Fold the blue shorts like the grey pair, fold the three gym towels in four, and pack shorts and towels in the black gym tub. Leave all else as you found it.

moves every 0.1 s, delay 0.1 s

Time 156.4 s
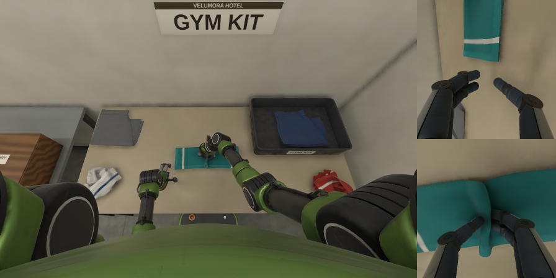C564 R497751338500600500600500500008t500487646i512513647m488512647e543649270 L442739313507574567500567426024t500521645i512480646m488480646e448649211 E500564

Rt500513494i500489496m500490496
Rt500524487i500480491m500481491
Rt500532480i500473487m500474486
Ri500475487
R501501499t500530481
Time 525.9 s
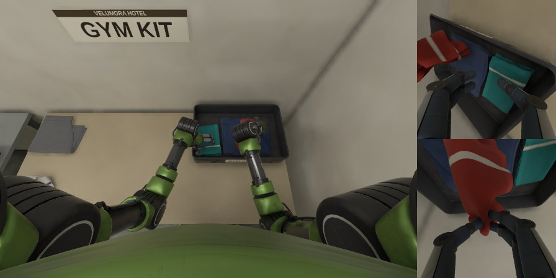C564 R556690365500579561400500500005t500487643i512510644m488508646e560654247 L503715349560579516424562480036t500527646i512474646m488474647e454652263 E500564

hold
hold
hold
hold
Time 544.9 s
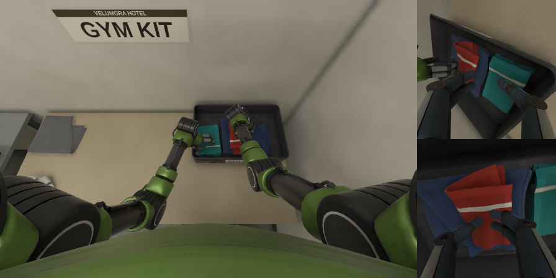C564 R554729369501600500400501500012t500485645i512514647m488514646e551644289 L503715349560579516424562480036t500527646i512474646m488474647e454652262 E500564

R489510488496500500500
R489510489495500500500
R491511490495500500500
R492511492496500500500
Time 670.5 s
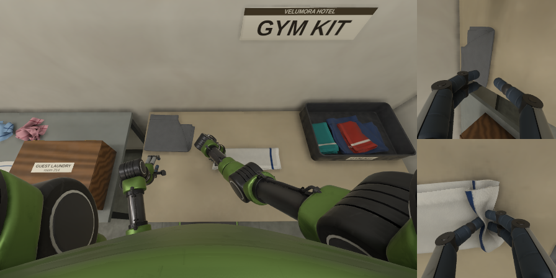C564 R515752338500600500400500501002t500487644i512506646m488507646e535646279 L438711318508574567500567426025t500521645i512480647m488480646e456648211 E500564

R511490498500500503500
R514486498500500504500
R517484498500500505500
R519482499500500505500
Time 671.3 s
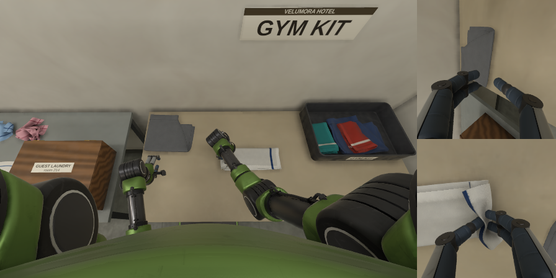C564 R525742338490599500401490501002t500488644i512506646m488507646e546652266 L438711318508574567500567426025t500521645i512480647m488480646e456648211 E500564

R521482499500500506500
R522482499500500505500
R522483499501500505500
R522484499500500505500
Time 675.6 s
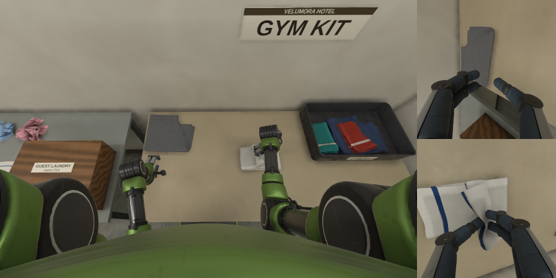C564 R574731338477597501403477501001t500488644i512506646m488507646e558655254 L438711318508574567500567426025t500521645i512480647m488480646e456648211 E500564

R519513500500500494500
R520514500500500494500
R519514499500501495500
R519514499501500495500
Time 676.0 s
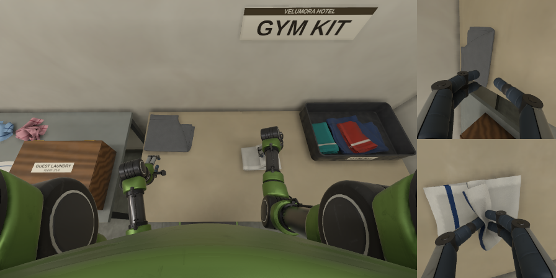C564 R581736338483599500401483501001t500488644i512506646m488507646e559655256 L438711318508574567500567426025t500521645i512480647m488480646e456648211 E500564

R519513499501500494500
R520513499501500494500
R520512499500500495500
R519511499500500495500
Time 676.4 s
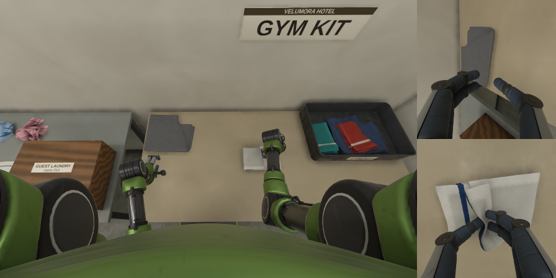C564 R588741338489599501401489501001t500488644i512506646m488507646e560654258 L438711318508574567500567426025t500521645i512480647m488480646e456648211 E500564

R518510499500500496500
R516509499500500496500
R514507499500500497500i500476487
R511505500500500497500
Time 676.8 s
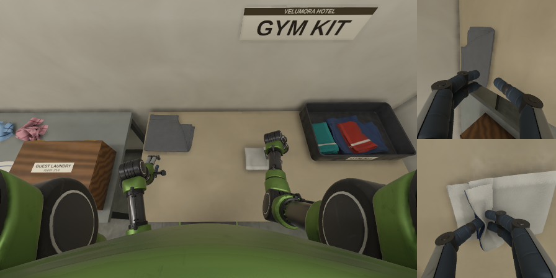C564 R594745338494600500400494501001t500488644i512506646m488507646e561654260 L438711318508574567500567426025t500521645i512480647m488480646e456648211 E500564

R508504499
R505502499
hold
hold
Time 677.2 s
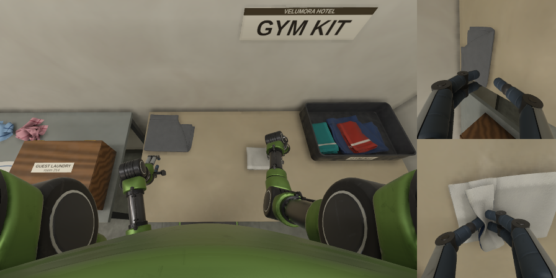C564 R597746338496600500400496501001t500488644i512506646m488507645e562653262 L438711318508574567500567426025t500521645i512480647m488480646e456648211 E500564

hold
Rt500528484i500477487m500478488
Rt500517491i500489493m500489494
Rt500494499i500512499m500511500
Rt500478502i500525501m500526501
Rt500474502i500529501m500529501
Rt500478502i500523501
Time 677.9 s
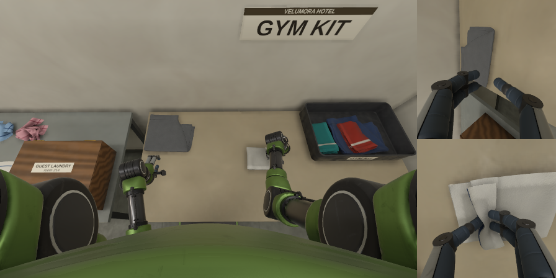C564 R597746338496600500400496501016t500482644i512515646m488516646e562653262 L438711318508574567500567426025t500521645i512480647m488480646e456648211 E500564

Rt500491500i500511500m500510500
Rt500498500
Rt500501500
hold
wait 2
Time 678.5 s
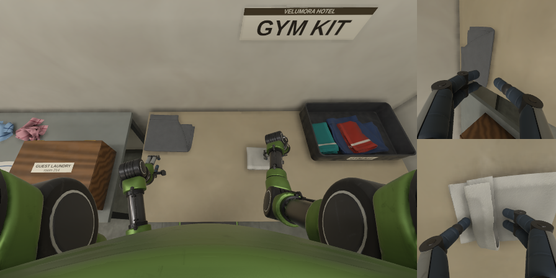C564 R597746338496600500400496501056t500463646i512536647m488536647e562653262 L438711318508574567500567426025t500521645i512480647m488480646e456648211 E500564

hold
R499499499500500499500
hold
R499499499500500498500
R499500499501500498500
R499500499501500497500
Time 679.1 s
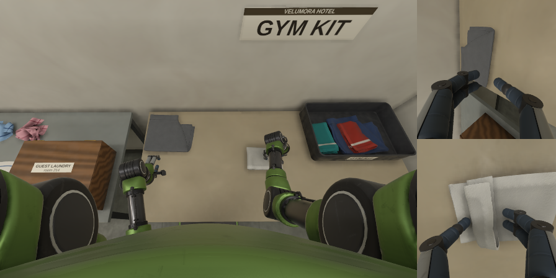C564 R597746338497600500400497501056t500463646i512536647m488536647e561653262 L438711318508574567500567426025t500521645i512480647m488480646e456648211 E500564

R499500499500500497500
R499499499500500497500
R498499499500500497500
R498499499500500497500
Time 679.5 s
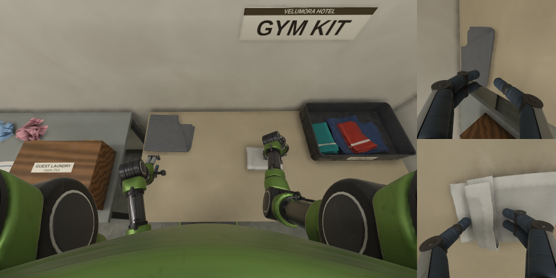C564 R597746338501600500400501501056t500463646i512536647m488536647e561653262 L438711318508574567500567426025t500521645i512480647m488480646e456648211 E500564

R498500499500500496500
R499500499500500496500
R499500499500500495500
R499499499500500495500
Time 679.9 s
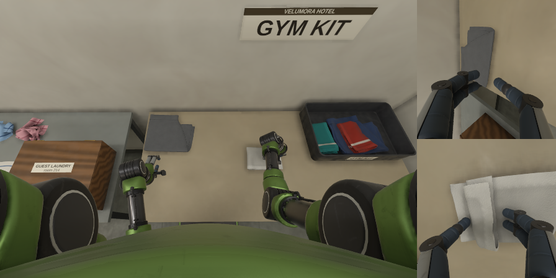C564 R596746338505600500400505501056t500463646i512536647m488536647e561654262 L438711318508574567500567426025t500521645i512480647m488480646e456648211 E500564

R498499499500500495500
R499499499500500495500
R498500499500500495500
R499500499500500495500
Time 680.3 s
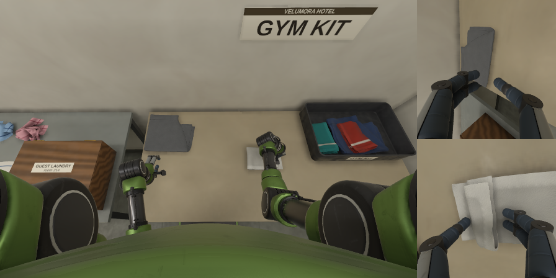C564 R596746338511599500401511501056t500463646i512536647m488536647e560654262 L438711318508574567500567426025t500521645i512480647m488480646e456648211 E500564

R499500499501500495500
R499499499500500495500
R499499499500500495500
R499499499500500494500
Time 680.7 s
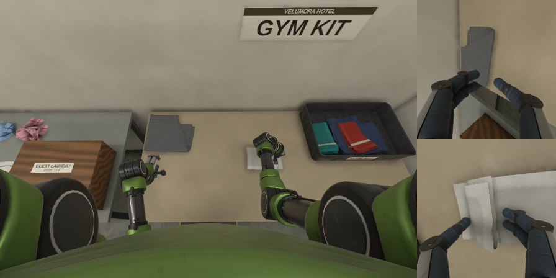C564 R596746338517598500402517501056t500463646i512536647m488536647e559653263 L438711318508574567500567426025t500521645i512480647m488480646e456648211 E500564

R499500499500500494500
R499500499500500494500
R499500499500500495500
R500499499500500495500
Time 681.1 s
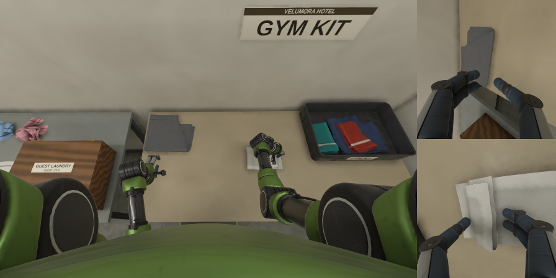C564 R596747338524597500403524501056t500463646i512536647m488536647e559653264 L438711318508574567500567426025t500521645i512480647m488480646e456648211 E500564

R500499499501500495500
R501499499500500495500
R505500499500500496500
R510499499500500496500
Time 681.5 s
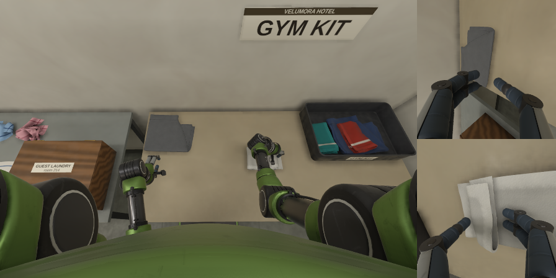C564 R596747338529596500404529501056t500463646i512536647m488536647e558653264 L438711318508574567500567426025t500521645i512480647m488480646e456648211 E500564

R514499499500500496500
R515499498
R511499499500500498500i500499500m500499500
hold
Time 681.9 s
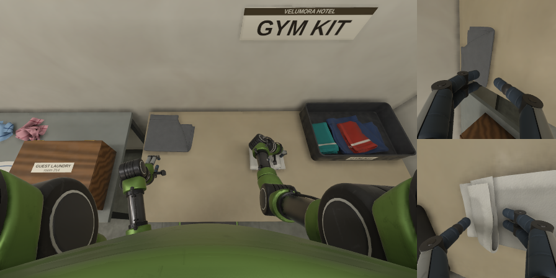C564 R601746338533594500406533501056t500463646i512536647m488536647e559653266 L438711318508574567500567426025t500521645i512480647m488480646e456648211 E500564

hold
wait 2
R504498499
R508495499500500499500
R511493499
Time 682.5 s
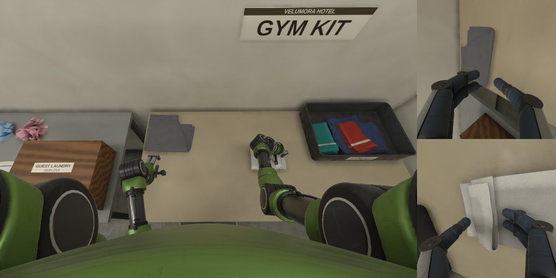C564 R602746338534594500406534501056t500463646i512536647m488536647e559653266 L438711318508574567500567426025t500521645i512480647m488480646e456648211 E500564

R511491499
R511492499
R512493499501500501500
R513495499
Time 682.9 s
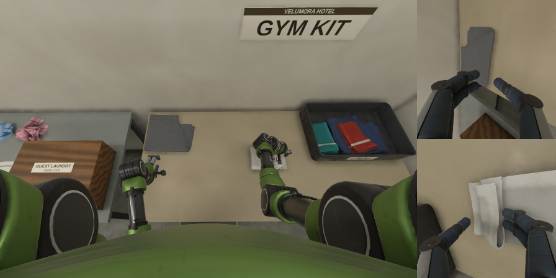C564 R606743338535594500406535501056t500463646i512536647m488536647e560653265 L438711318508574567500567426025t500521645i512480647m488480646e456648211 E500564

R513496499500500502500
R514496499500501502500
R513496500500500502500
R514498499500500502500
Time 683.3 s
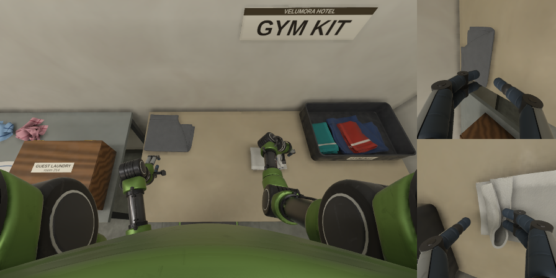C564 R611742338532595500405532501056t500463646i512536647m488536647e561653264 L438711318508574567500567426025t500521645i512480647m488480646e456648211 E500564

R513500499500500502500
R513502499500500503500
R513503499500500503500
R513504499500500503500
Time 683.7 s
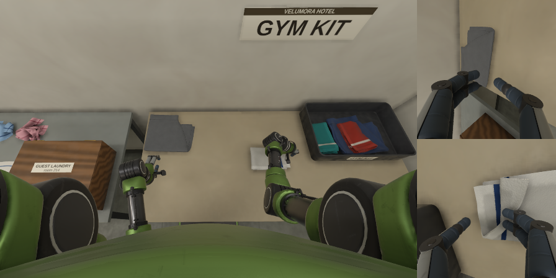C564 R615742338530595500405530501056t500463646i512536647m488536647e562653265 L438711318508574567500567426025t500521645i512480647m488480646e456648211 E500564

R513504499500500503500
R514505499501500503500
R514505499501500504500
R514505499500500504500
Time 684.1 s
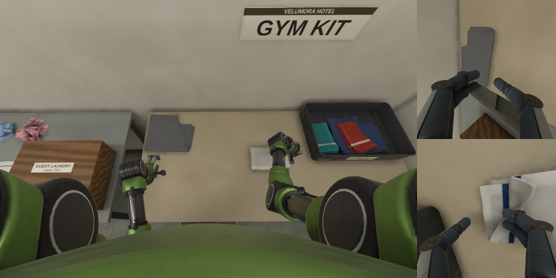C564 R620744338526597500403526501056t500463646i512536647m488536647e564652267 L438711318508574567500567426025t500521645i512480647m488480646e456648211 E500564

R512504499500500504500
R510502499500500504500
R507499499500500504500
R504497499500500504500
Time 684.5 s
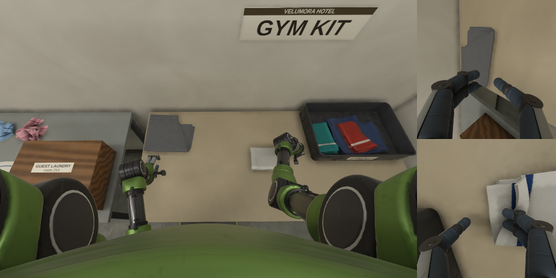C564 R624746338521598500402521501056t500463646i512536647m488536647e566652268 L438711318508574567500567426025t500521645i512480647m488480646e456648211 E500564

R503495499500500504500
R502494499500500504500
R502494499500500504500
R501493499500500504500
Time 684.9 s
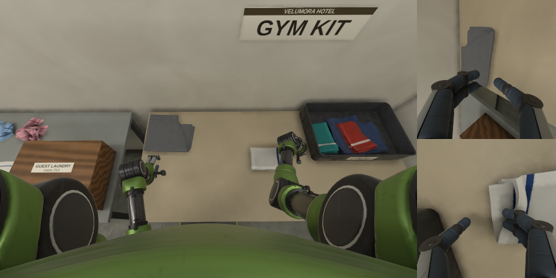C564 R625745338516599500401516501056t500463646i512535647m488536647e567652268 L438711318508574567500567426025t500521645i512480647m488480646e456648211 E500564

R501493499
R501492499500500503500
R501493499
R501493499500500502500
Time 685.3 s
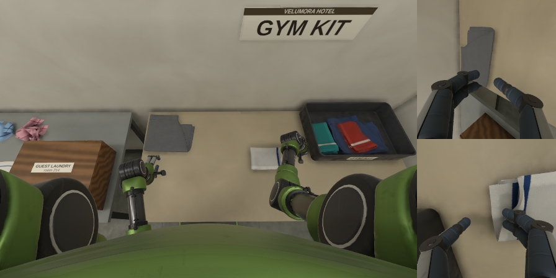C564 R625742338512599500401512501056t500463646i512535647m488536647e568652267 L438711318508574567500567426025t500521645i512480647m488480646e455648211 E500564

R500494499500500502500
R500494499
R500495499
R499496499500500501500
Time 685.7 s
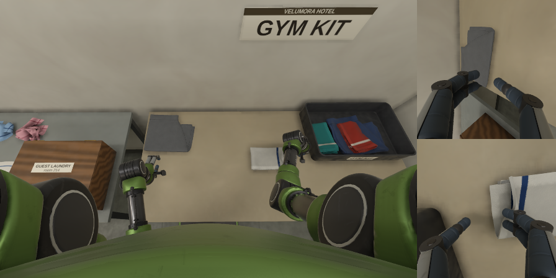C564 R625741337510599500401510501056t500463646i512535647m488536647e568652267 L438711318508574567500567426025t500521645i512480647m488480646e456648211 E500564

hold
hold
R500500499
hold
hold
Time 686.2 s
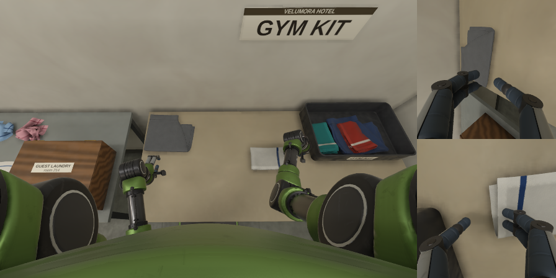C564 R625740337509600500400509501056t500463646i512535647m488536647e568652266 L438711318508574567500567426025t500521645i512480647m488480646e456648211 E500564

R496499500
R492499500501500501500
R486499500501500502500
R482500500500500503500
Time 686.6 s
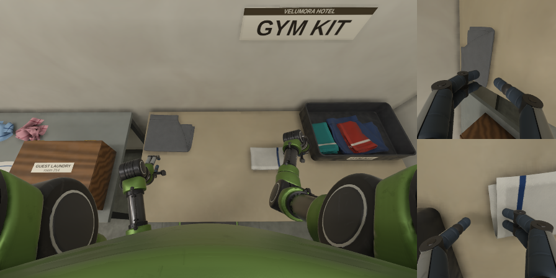C564 R624740338509600500400509501056t500463646i512535647m488536647e567652266 L438711318508574567500567426025t500521645i512480647m488480646e455648211 E500564

R480501500500500503500
R480502500500500503500
R482503500500500503500
R483504499500500503500
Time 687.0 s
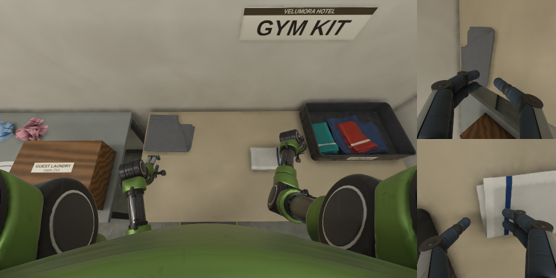C564 R619740338506600500400506501056t500463646i512535647m488536647e566653265 L438711318508574567500567426025t500521645i512480647m488480646e456648211 E500564

R484507499500500503500
R485511499500500503500
R488511499500500503500
R491510499
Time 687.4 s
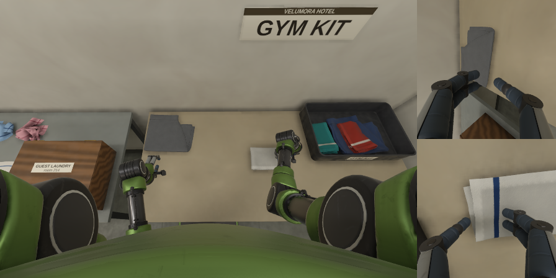C564 R612743338502600500400502501056t500463646i512535647m488536647e565653265 L438711318508574567500567426025t500521645i512480647m488480646e456648211 E500564

hold
hold
hold
hold
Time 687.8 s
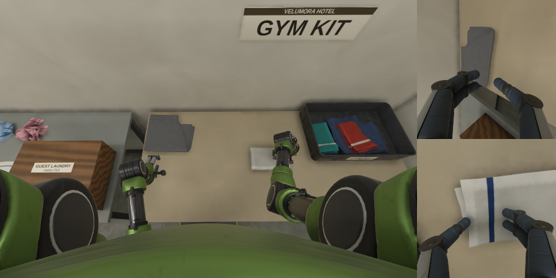C564 R610746338501600500400501501056t500463646i512535647m488536647e565653265 L438711318508574567500567426025t500521645i512480647m488480646e456648211 E500564

R500503499
R499506499
R499509500
R499509500501500501500
R500510499
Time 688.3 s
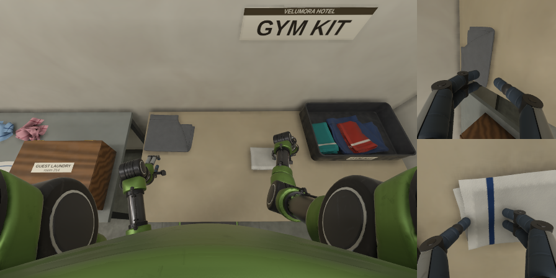C564 R610748338500600500400500501056t500463646i512535647m488536647e565652266 L438711318508574567500567426025t500521645i512480647m488480646e456648211 E500564

R500509498
R500506498500500500500
hold
Ri500501500
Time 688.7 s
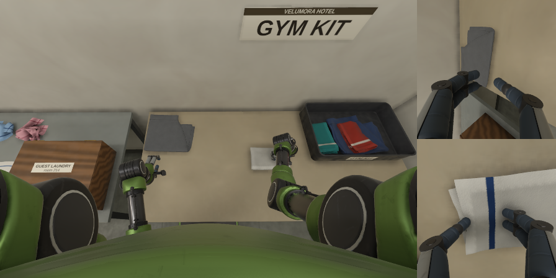C564 R610751338499600501400499501055t500463646i512535647m488535646e566652268 L438711318508574567500567426025t500521645i512480647m488480646e456648211 E500564

hold
Rm500501500
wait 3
R500502499
hold
Ri500501501m500500501
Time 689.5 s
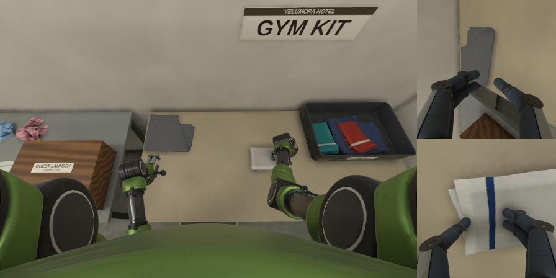C564 R610751338499600501400499501055t500463646i512536646m488536646e566652268 L438711318508574567500567426025t500521645i512480647m488480646e456648211 E500564

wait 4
Rt500505500i500495500m500495500
hold
Rt500505500i500495500m500495500
Rt500505500i500495500m500494500
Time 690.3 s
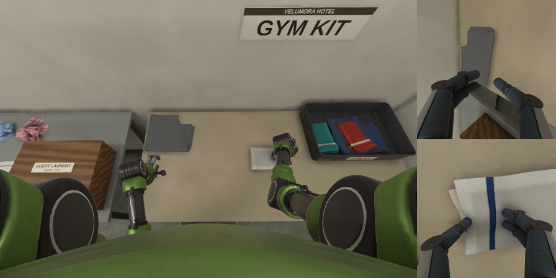C564 R610751339499600501400499501051t500466646i512534647m488534647e566652269 L438711318508574567500567426025t500521645i512480647m488480646e456648211 E500564

R500502498t500505500i500495500
Rt500505500i500495500m500494500
Rt500505500i500495500m500494500
Rt500505500i500495500m500494500
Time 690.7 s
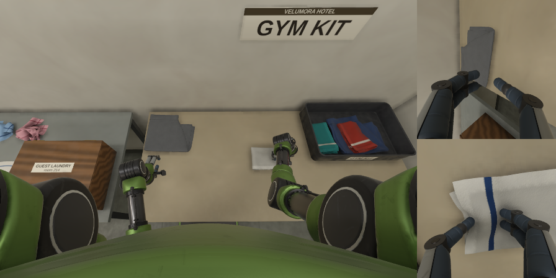C564 R610751339499600501400499501044t500470646i512531647m488531647e566652269 L438711318508574567500567426025t500521645i512480647m488480646e456648211 E500564

Rt500505500i500494500m500494500
Rt500506500m500494500
Rt500506500i500494500m500494500
Rt500506500i500494500m500494500
